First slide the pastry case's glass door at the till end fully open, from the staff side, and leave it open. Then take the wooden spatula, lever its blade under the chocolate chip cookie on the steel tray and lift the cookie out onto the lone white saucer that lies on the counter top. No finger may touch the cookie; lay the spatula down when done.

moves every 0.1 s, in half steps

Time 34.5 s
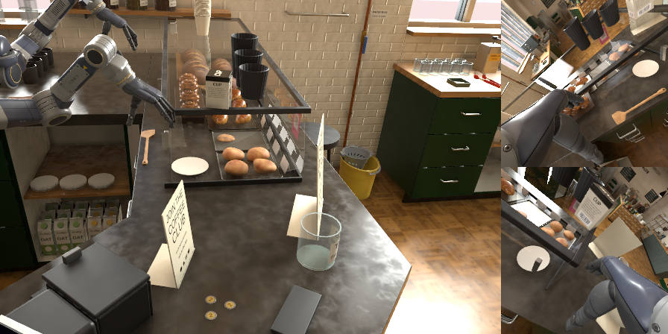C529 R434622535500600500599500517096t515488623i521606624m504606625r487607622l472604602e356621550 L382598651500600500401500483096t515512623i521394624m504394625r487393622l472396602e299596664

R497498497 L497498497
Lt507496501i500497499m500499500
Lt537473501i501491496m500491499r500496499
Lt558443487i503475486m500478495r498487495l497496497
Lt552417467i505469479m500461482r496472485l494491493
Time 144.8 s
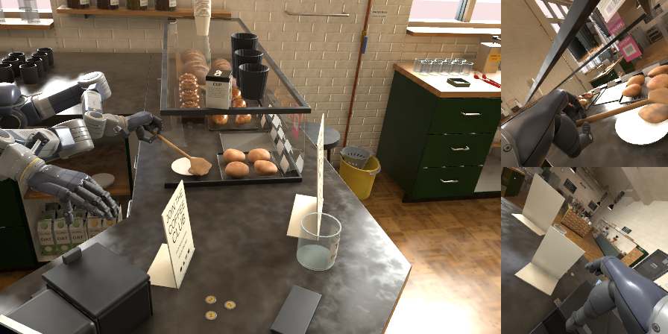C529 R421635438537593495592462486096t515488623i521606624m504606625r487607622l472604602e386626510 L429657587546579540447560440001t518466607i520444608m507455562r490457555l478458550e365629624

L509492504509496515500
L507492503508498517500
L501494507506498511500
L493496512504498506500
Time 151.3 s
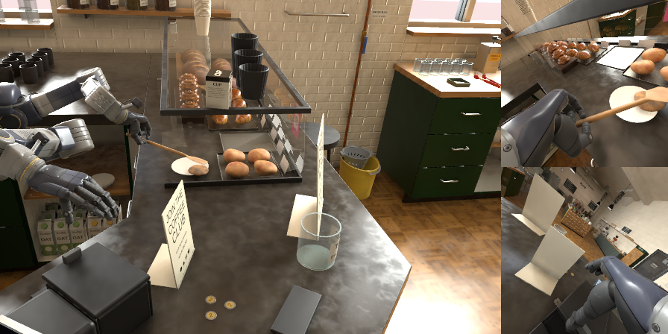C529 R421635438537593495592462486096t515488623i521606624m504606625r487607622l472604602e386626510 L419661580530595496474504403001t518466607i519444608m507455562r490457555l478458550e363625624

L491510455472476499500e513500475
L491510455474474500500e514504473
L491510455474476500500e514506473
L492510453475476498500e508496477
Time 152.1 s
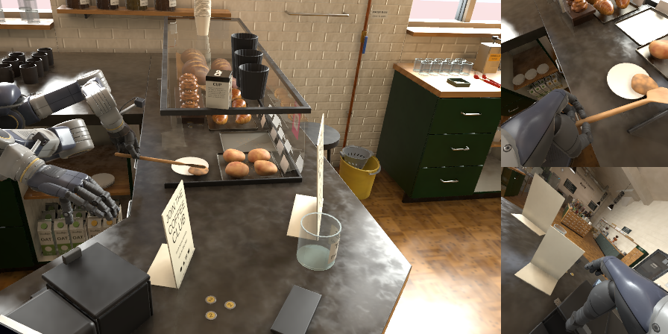C529 R421635438537593495592462486096t515488623i521606624m504606625r487607622l472604602e386626510 L417667557539588471513464408002t518466608i521444608m507455562r490457555l478458550e367623614

L494504478487488499500t501489495e505508493
L496502490492494499500t501487493e503506497
Lt500485492i497513491
L497498501t501483490i498514489
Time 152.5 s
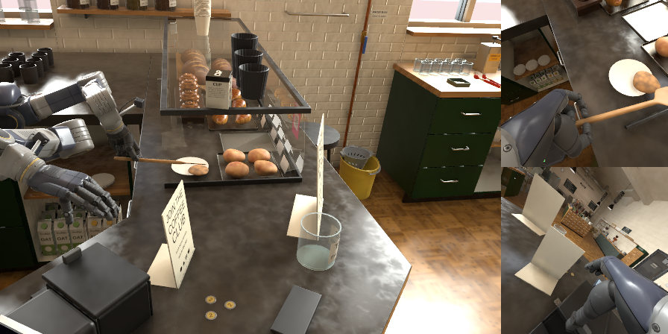C529 R421635438537593495592462486096t515488623i521606624m504606625r487607622l472604602e386626510 L416667555540586469517460410002t518466608i522444608m507455562r490457555l478458550e368624613

Lt502482489i499516488
L497498501498502499500t503482489
L497500503491502501500t502484491i503515489
L496502505485500500500t502489495i503511493
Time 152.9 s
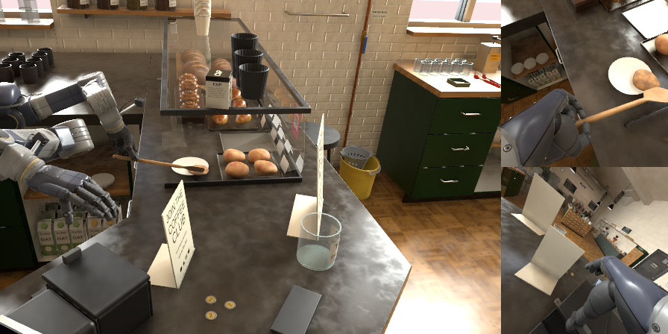C529 R421635437537593495592462486096t515488623i521606624m504606625r487607622l472604602e386626510 L416667555540585465516456412001t518466607i519444608m507455562r490457555l478458550e368625614

L495504507480498500500t502492496i502508494
L495504507476498501500
L495504507476500501500t501492496
L495504507476500501500
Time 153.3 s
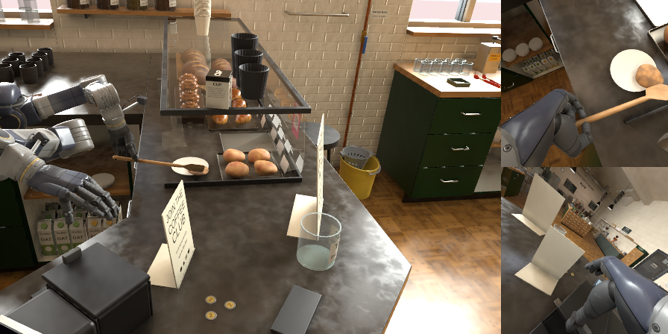C529 R421635438537593495592462486096t515488623i521606624m504606625r487607622l472604602e386626510 L416668556540577451517441421001t518466607i519444608m507455562r490457555l478458550e366630622

L496504505475498502500
L496504505475498502500e485522535
L496502505480500500500
L496502505487500501500
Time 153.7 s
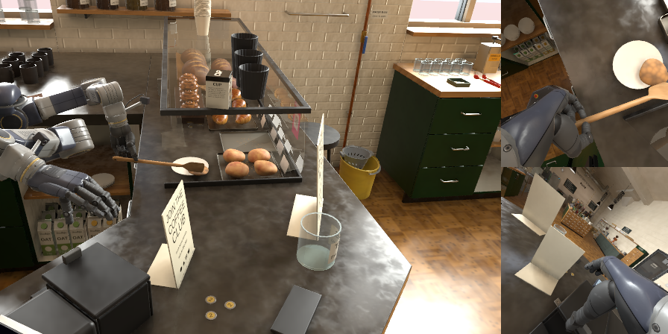C529 R421635438537593495592462486096t515488623i521606624m504606625r487607622l472604602e386626509 L415669556540569439519429432001t518466607i519444608m507455562r490457555l478458550e363635630

L497500503493500501500
hold
hold
hold
L499498491
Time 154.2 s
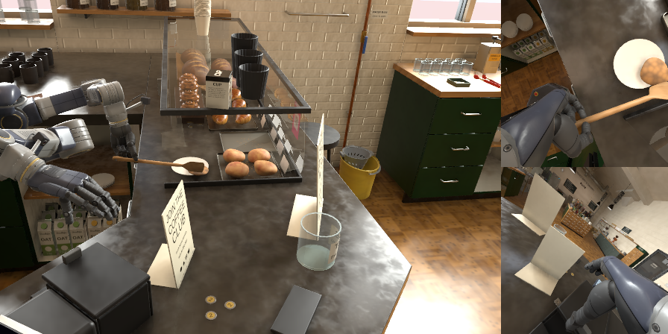C529 R421635438537593495592462486096t515488623i521606624m504606625r487607622l472604602e386626510 L415669556539568438519428434001t518465607i519444608m507455562r490457555l478458550e362636631

L503498484504502500500
L506502485
L508510492
L507514503
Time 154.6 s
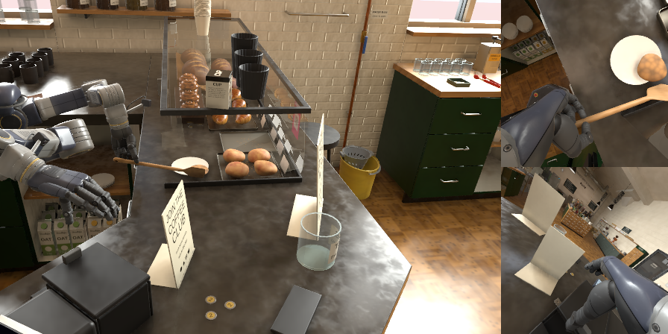C529 R421635438537593495592462486096t515488623i521606624m504606625r487607622l472604602e386626510 L416669553539569439519429432001t518465607i519444608m507455562r490457555l478458550e364636628

L505510509
L499506513
L496502516
L493498517
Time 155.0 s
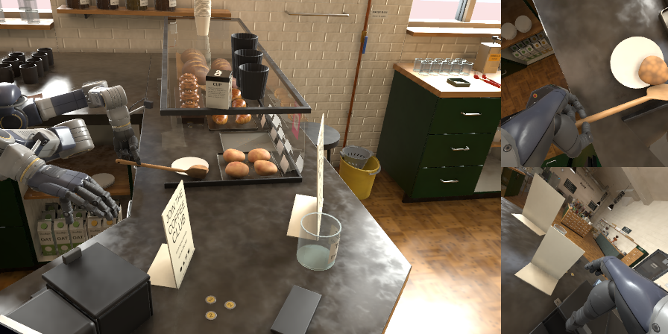C529 R421635438537593495592462486096t515488623i521606624m504606625r487607622l472604602e386626510 L418672556539569439519429432001t518465607i519444608m507455562r490457555l478458550e364637630

L493498517
L493498517
L494498515
hold
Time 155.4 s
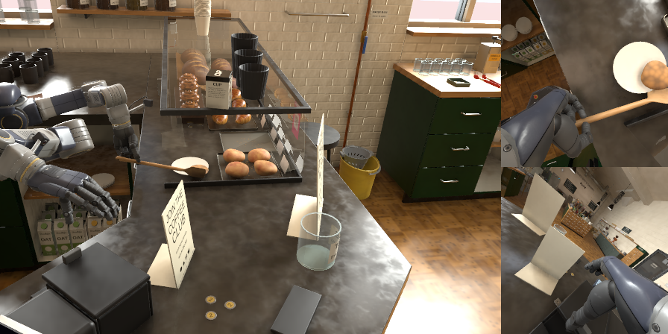C529 R421635438537593495592462486096t515488623i521606624m504606625r487607622l472604602e386626509 L416671559539569439518429432001t518465607i519444608m507455562r490457555l478458550e362638632

Li501510494
L497498501t502490495i502511493
Lt502488494i503512492
L497500501502500501500t502485493i503515490
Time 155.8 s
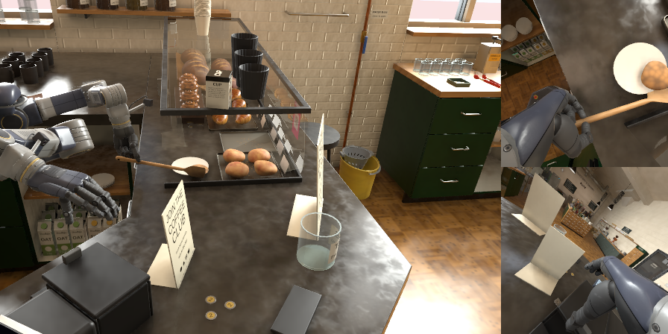C529 R421635438537593495592462486096t515488623i521606624m504606625r487607622l472604602e386626510 L416671559539569439518429432001t518465607i518444608m507455562r490457555l478458550e362638633

L493500495505500498500t502484492i504516489
L491498490506500496500t502483491i504517488
L494496493504500495500
L499496502502498494500t502485492i504516489
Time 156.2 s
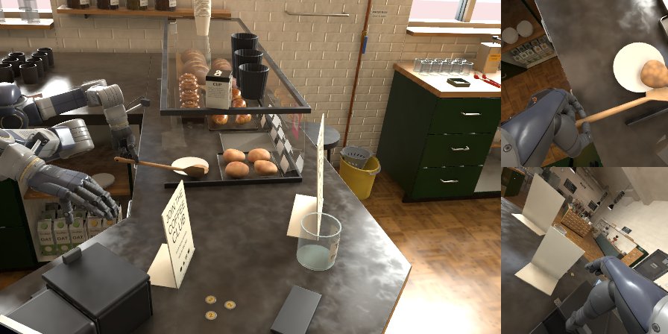C529 R421635438537593495592462486096t515488623i521606624m504606625r487607622l472604602e386626510 L416671558540570441517431430000t518465607i518444608m507455562r490457555l478458550e362637631

L497496512t501490495i502512492
L495496517t501493497i502509494
L495498517
L494500515500498500500t501492496
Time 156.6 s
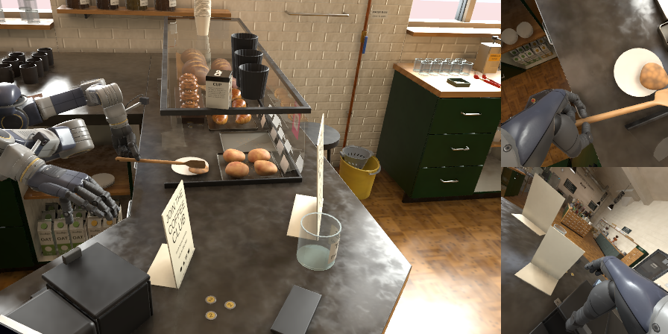C529 R421635438537593495592462486096t515488623i521606624m504606625r487607622l472604602e386626510 L415671561542570442516431429001t518466607i520444608m507455562r490457555l478458550e361637633

L496498509
Li502510494
Lt501492496
L498500499
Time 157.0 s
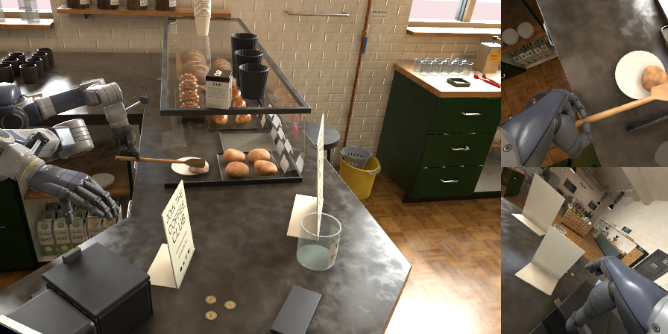C529 R421635438537593495592462486096t515488623i521606624m504606625r487607622l472604602e386626510 L415671562542570442517431430001t518466607i521444608m507455562r490457555l478458550e360637634

Lt501492496i500509494e501496498
hold
L502498496496500498500
L506498485493498497500
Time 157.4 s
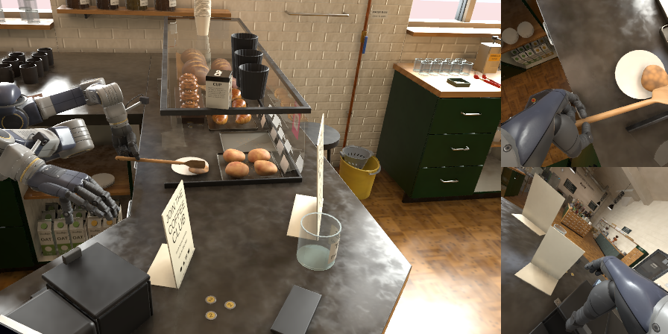C529 R421635438537593495592462486096t515488623i521606624m504606625r487607622l472604602e386626510 L416671562542569441517430430001t518466607i521444608m507455562r490457555l478458550e360637634

L511500479488498497500
L514500478484498496500t501491496i500510494
L513500479484496496500t502491496
L509502484486498498500t502490495i501510493
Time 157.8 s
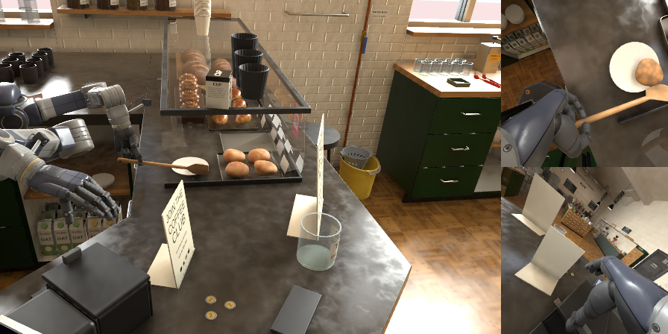C529 R421635438537593495592462486096t515488623i521606624m504606625r487607622l472604602e386626510 L419671557545561436517423438001t518466607i518444608m507455562r490457555l478458550e361641633

L508506491488500497500t502488494i503511492
L508512497490500498500
L503514503492500499500t501490495i501511493e493514510
L500510511t501492497i502508495
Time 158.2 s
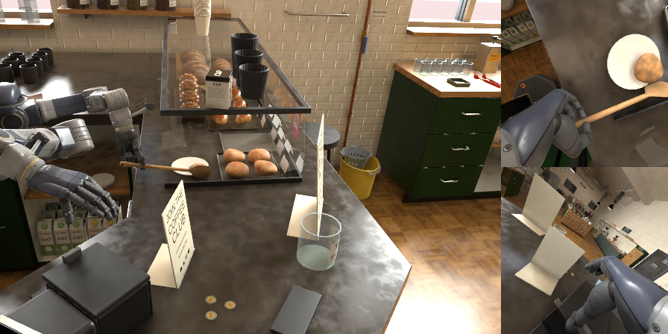C529 R421635438537593495592462486096t515488623i521606624m504606625r487607622l472604602e386626510 L421673556546556431516418445001t519466607i519444608m507455562r490457555l478458550e361644635

L496504514i501509494
L495498513i498509493
L494496515t501492496i501509494
L494496515
